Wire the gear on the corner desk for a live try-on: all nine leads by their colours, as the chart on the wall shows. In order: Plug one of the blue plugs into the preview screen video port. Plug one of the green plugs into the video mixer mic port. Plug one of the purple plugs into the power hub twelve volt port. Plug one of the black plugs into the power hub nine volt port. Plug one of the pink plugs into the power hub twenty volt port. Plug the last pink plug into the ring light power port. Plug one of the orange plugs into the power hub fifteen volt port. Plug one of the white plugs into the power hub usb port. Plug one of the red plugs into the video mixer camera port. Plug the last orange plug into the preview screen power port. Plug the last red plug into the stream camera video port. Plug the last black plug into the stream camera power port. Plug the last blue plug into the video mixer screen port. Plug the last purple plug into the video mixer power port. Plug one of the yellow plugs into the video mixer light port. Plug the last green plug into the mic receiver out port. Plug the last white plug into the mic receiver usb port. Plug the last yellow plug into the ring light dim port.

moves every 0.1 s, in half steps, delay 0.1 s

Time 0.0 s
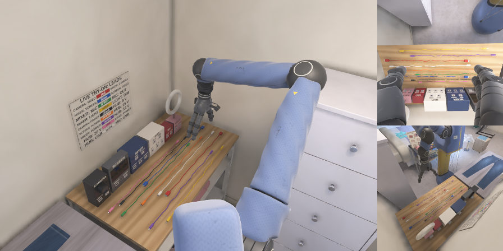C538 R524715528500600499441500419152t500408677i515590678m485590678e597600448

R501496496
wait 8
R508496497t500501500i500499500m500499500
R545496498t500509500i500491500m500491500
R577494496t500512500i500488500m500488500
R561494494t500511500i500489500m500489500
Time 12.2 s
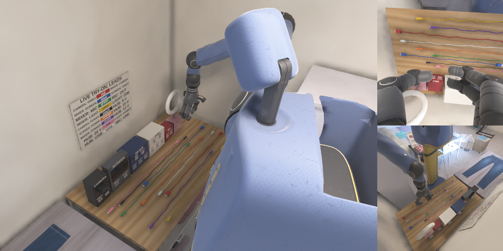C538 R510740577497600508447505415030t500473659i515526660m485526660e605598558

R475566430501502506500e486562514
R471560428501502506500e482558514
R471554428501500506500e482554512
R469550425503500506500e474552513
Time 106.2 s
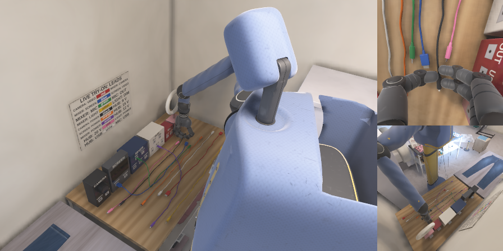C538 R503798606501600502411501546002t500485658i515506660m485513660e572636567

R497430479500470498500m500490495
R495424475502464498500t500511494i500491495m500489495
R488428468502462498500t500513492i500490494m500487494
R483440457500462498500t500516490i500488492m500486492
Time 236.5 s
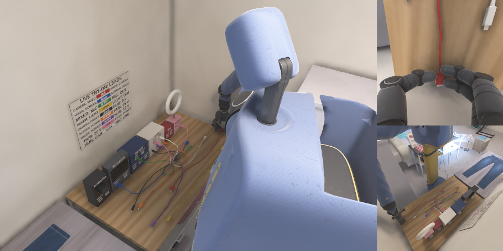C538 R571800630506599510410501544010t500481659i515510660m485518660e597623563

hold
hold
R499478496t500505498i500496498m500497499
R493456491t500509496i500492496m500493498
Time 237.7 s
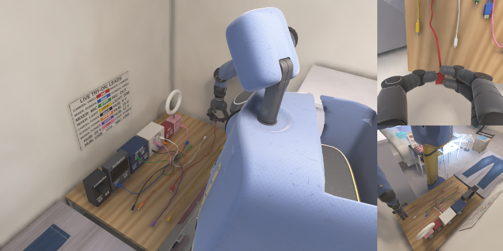C538 R558771619506599511410500544008t500483659i515509661m485517660e612608556

R427464428500498500500
R423470425500494500500
R425476426500486500500
R425482424502476502500e485518508
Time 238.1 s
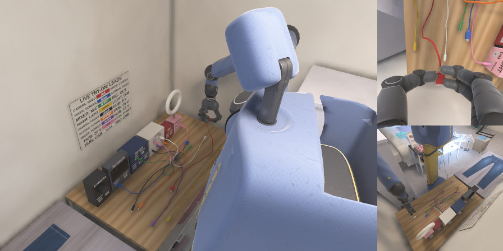C538 R542763604505599511409500542008t500483659i515509661m485517660e613607556

R423486423503470504500t500520487i500483489m500483491e485520508
R423488421503468504500t500516490i500485492m500486493
R425492422501466504500
R425494424501466504500i500486492
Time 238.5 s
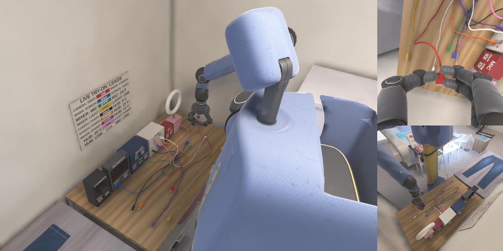C538 R525760588501599514403497523008t500483659i515509661m485517661e610610558

R425496424503466504500
R425498422503466504500
R425498422503466504500
R425500422501466506500t500517490i500485491
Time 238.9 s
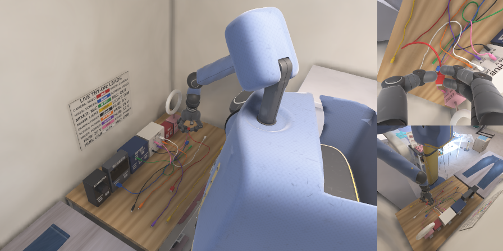C538 R508760573494599516400495498008t500483659i515509662m485517661e604614560

R425502424501466506500t500516490i500486491
R425504424501466506500t500517490i500485491
R425508424501466506500t500516490i500486491
R425512424501466506500
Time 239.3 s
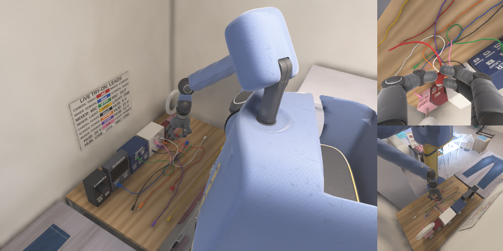C538 R492761557487598515404491473008t500483659i515509662m485517661e595621564

R425516426501466506500
R425520426501466506500
R429526428499466506500
R430536432499466506500
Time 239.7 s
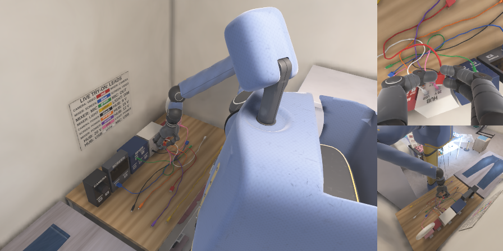C538 R475765541479597511415488449008t500483659i515509662m485517661e583630566

R435552439499466506500t500517490i500485491e441544504
R443566444499466506500t500518488i500483489m500484491
R449576457499466506500t500520487i500482488m500482490
R459586462499466506500t500521486i500481488m500481490
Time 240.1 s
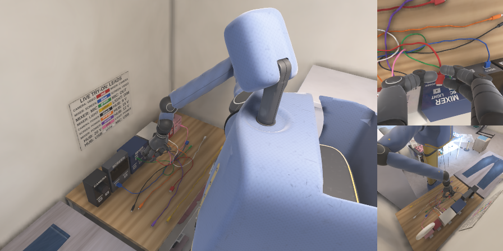C538 R459778527473596504433485427008t500483659i515508662m485517661e566644567

R461582473499474506500
R462570483499480506500
R466546496t500519488i500483489m500483491
R471522504500496502500t500521486i500482488m500481489
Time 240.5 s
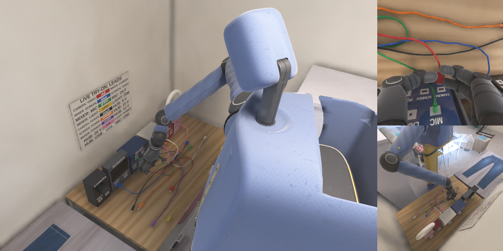C538 R451794523470596499447482417007t500483659i515507662m485517661e559652566

R481508506t500521487m500481490
R489504505500498500500t500518489i500486491m500484492
Rt500517489m500485492
Rt500517489
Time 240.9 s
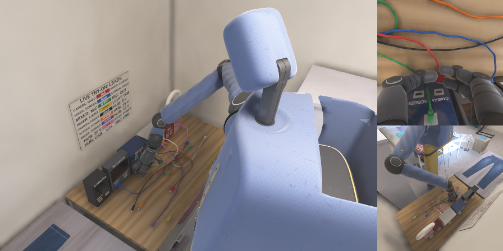C538 R446798524470595498449482416007t500483660i515507662m485517661e555655565

hold
hold
hold
R502500500503490494500
R502504500506478489500
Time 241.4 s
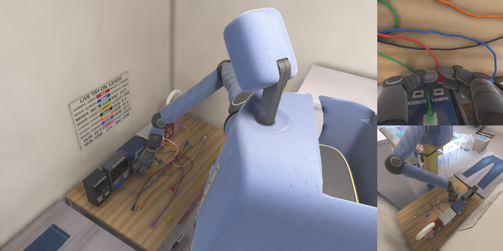C538 R446798524471596497450482415007t500483660i515507662m485517661e555655565

R502506500506472487500t500518489m500484492e464504497
R502506498508472487500t500519487i500484489m500482490
R504504501508472485500i500484490m500483491
R504506499508472485500
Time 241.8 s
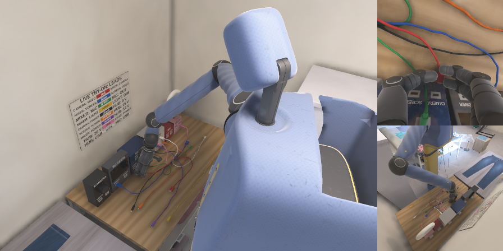C538 R447800524480598497467491406007t500483660i515507662m485517661e549656565

R504506501506472485500t500521486i500483488m500481490
R504508499506472485500t500522485i500482488m500480489
R502506500508472485500
R502506498508474487500
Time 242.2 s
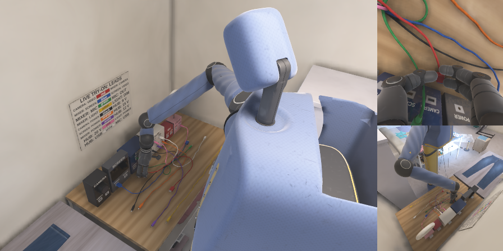C538 R448802525492600499489498401006t500483660i515507662m485517661e539659563

R502508498505484491500
R502508498
R500508498
hold
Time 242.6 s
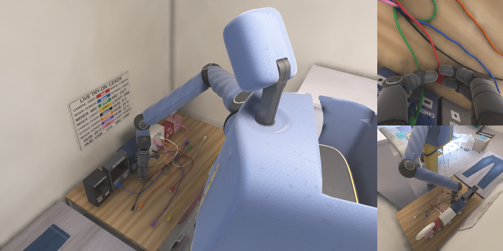C538 R448803525496600501496501400007t500483660i515507662m485518661e536660562

R500508498
hold
hold
hold
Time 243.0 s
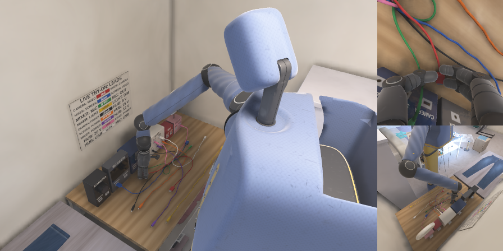C538 R448803525496600501497501400006t500484659i515507662m485518661e535660562

R500502498t500519488i500484488m500482490
Rt500507494i500498493m500492494
R500500498t500494498i500514497m500504497
R500498498t500488501i500516498m500508499
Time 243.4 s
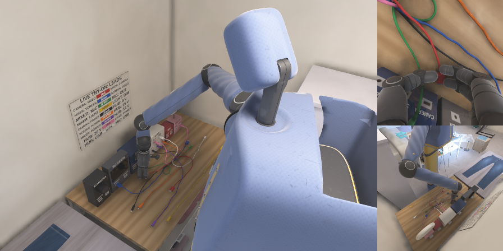C538 R448803525496600501497501400008t500483658i515509661m485518661e535660562

R500494498t500487502i500519500m500510500
Rt500488502i500511501m500507501
R502494498t500492500i500505500
hold
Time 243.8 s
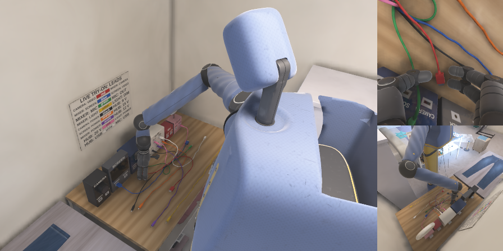C538 R448803525496600501496501400034t500470659i515527660m485527660e535660562

R500496498t500498500i500499500
hold
Rt500501500
Rt500502500
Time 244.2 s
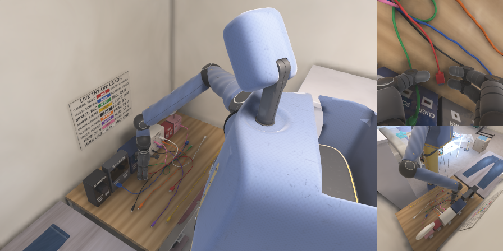C538 R448803525496600501496501400036t500468658i515526660m485527660e535660562

Rt500503500
Rt500503500
hold
Rt500502500
Rt500502500i500498500m500498500
R498494498500490500500t500503499i500497499m500497499
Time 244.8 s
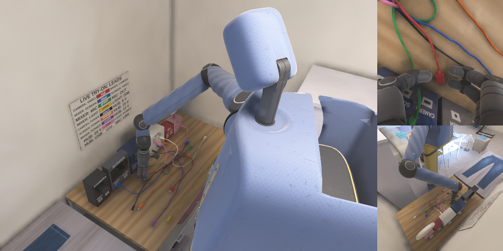C538 R448803525497600501496501400032t500472658i515526660m485527660e536660562

R496492499500476500500t500501500i500499500m500498500
R496500499500480498500t500504499i500497499m500497499
R498512498t500500501i500500501m500500501
R501518496500498500500e488506496
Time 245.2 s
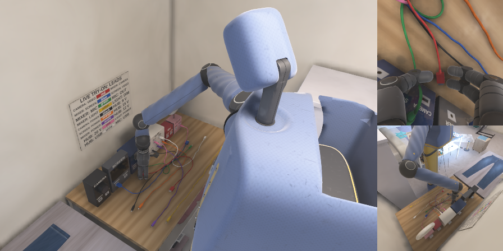C538 R447803525497600501508501400026t500476658i515524660m485524659e534660562

R502518498
R500514498t500498501i500501500
R502514498
R502508498t500498502
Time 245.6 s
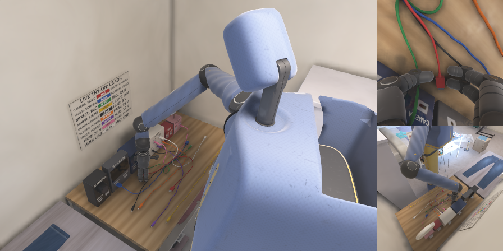C538 R447806525497600501508501400027t500475658i515524660m485525660e533661561

Rt500498501
Rt500498501
hold
Rt500502500i500499501m500498500
R498500498t500505500i500496501m500495500
R496492498
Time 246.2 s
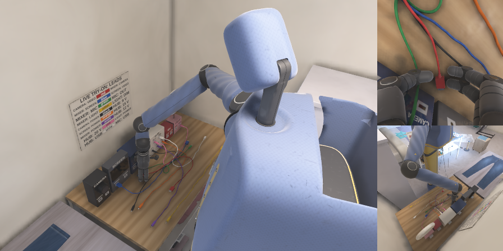C538 R447807525497600501508501400027t500475658i515524659m485524660e533661561

R496492498t500504500i500496501m500495500
Rt500497500i500495500m500495500
Ri500495500m500499500
Ri500495500m500501500
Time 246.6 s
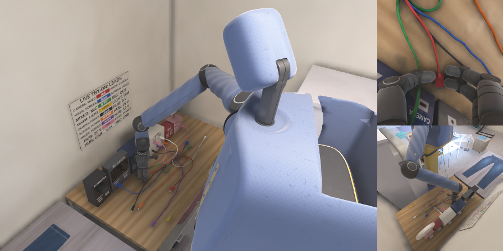C538 R446806525497600501508501400019t500477658i515518660m485519660e533661561

Ri500495500
R500498498i500495500
Ri500495500
Ri500495500
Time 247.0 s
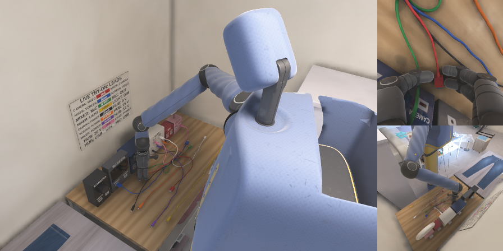C538 R446806525497600501508501400018t500475658i515513660m485520660e533661561

Ri500495500
Ri500495500
Ri500495500
Ri500495500
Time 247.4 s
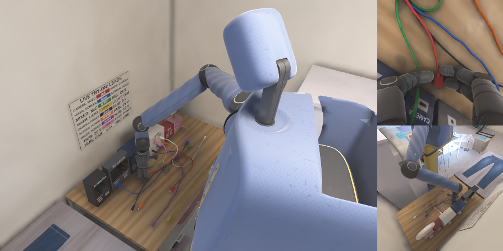C538 R446806525497600501508501400016t500475658i515507660m485520660e533661561

Rt500504500i500499499m500498499
Rt500507499i500499498m500496498
Rm500495499
Rt500505499i500498499m500496499
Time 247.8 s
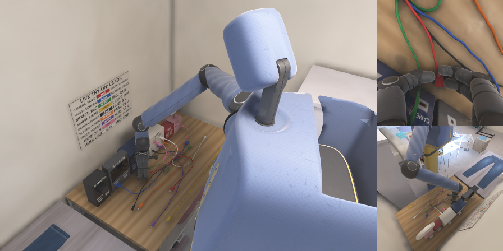C538 R446806525497600501508501400011t500479658i515505659m485519660e533661561

hold
Rm500496499
R501494496t500504499i500497499m500495499
R500488498
R500480498
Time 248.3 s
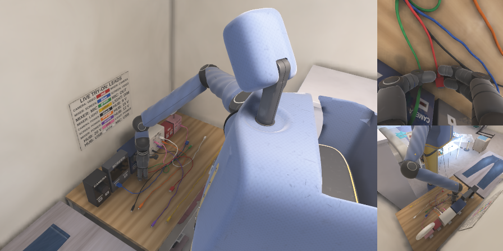C538 R446805525497600500508501400009t500480659i515504660m485519661e533660562

R500476498
R500474498t500503499i500498499m500496498
R502474498
R502482498
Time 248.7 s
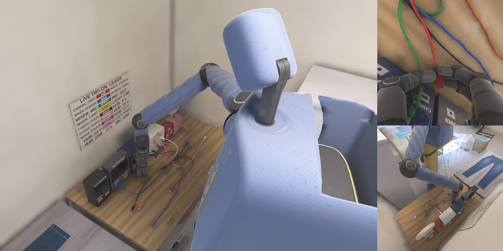C538 R446800525497600501508501400009t500480659i515504660m485519661e534658562

R500490498
hold
hold
R512502502500508500500
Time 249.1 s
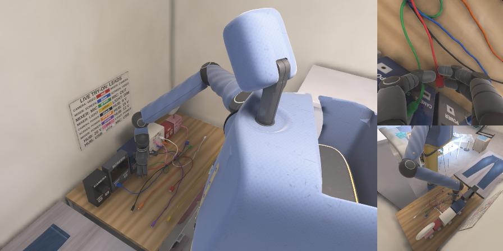C538 R446800525497600501508501400009t500480659i515504660m485519661e534658562

R523508507500516500500
R527512510500518500500
R525512507500516500500
R518512504500510500500
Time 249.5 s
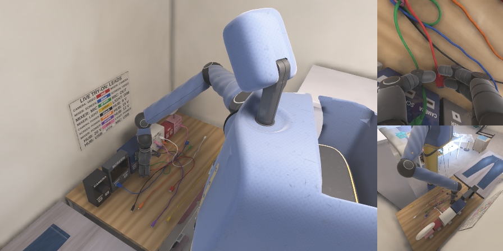C538 R450802527497600501498501400009t500480659i515504660m485519661e537658563

R508510501
R502508498500502500500
R500506498
hold
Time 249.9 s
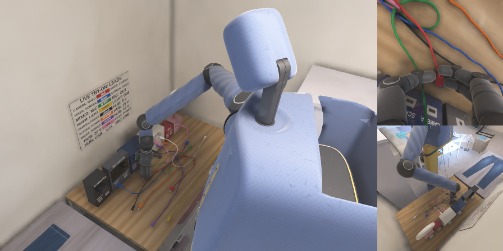C538 R452805527497600501494501400009t500480659i515504660m485519661e538659563

R502498498
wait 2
R502500498
Rt500501499i500504500m500498499
R500500498t500498500i500513501m500502499
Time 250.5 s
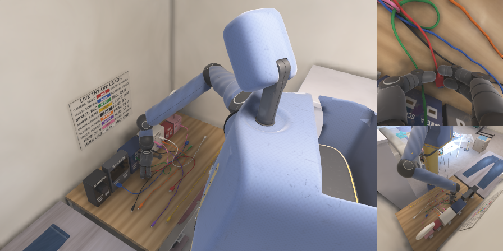C538 R452805527497600501494501400009t500480659i515504660m485519661e538660563

R500500498500498500500t500495500i500518500m500505499
R498500498500490500500t500495501i500516500m500505499
R494500497500482500500t500495500
R492500497500478500500
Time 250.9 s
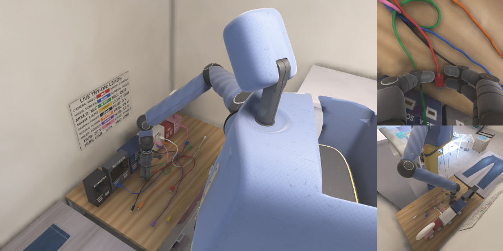C538 R451806527497600501499501400024t500476659i515521660m485523660e537660562

R494500497500478500500t500497500
R496498498500486500500
hold
hold
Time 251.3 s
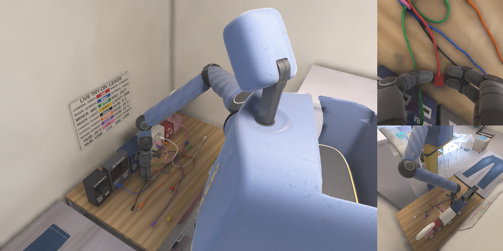C538 R450806527497600500512501401028t500473658i515524660m485524660e536660562

hold
Rt500500501
hold
Rt500501500
hold
R501498496500498500500t500505500i500496500m500496500
R501496496500492498500t500505500i500495500m500495500
R498494498501488496500i500495500
R498496498500492498500t500503500i500495500m500495500
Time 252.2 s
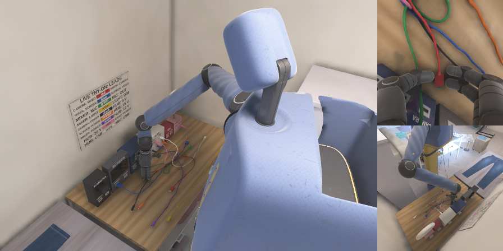C538 R450806527498600501514501401022t500477659i515521660m485522660e536660562

R500498498t500503500i500495500m500495500
Rt500498500i500495500m500500499e494496499
Ri500495500m500501500
Ri500495500
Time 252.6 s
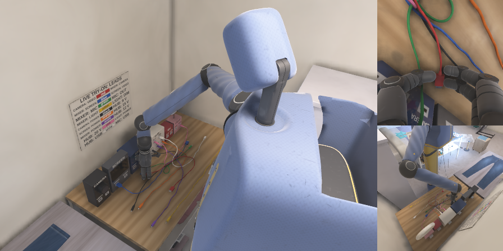C538 R450806527498600501518501402015t500479659i515516660m485518660e535659562

Ri500495500
Ri500495500
Ri500495500
Ri500495500
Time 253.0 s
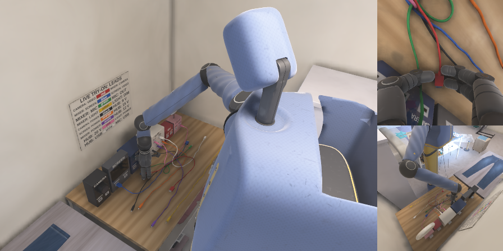C538 R450806527499600501517501402015t500477659i515510660m485519660e534659562

Ri500495500
Rt500503499i500499499m500499499
Rt500505499i500498498m500497499
Rt500506499
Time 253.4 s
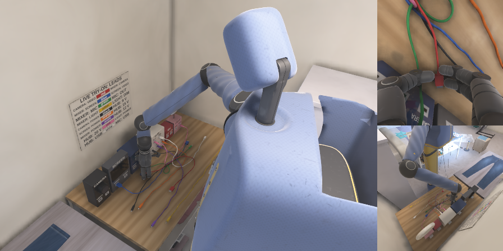C538 R450806527499600501517501402013t500477659i515506661m485519660e534659562

Rt500505499m500497499
Ri500497498m500496499
hold
Rt500504498i500496498
